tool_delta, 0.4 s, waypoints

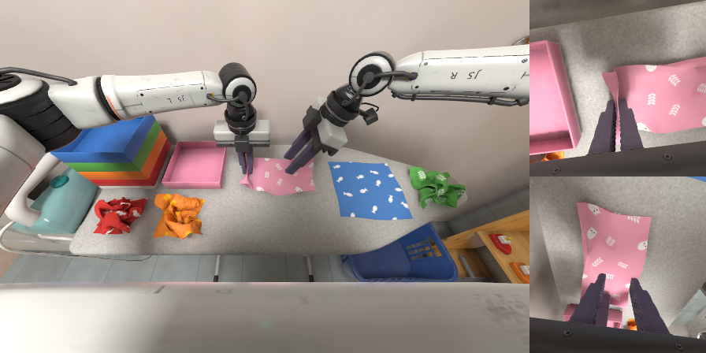R 71 378 312, -42 91 0, 0 0 -100, 40. L -53 432 332, 0 100 0, 100 0 0, 7. Base. Head 0 55. Camera 1345, 0 82 57, 100 0 0

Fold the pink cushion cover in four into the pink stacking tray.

R503500496500501500500 L500501492500500499499 B500500500 E500500
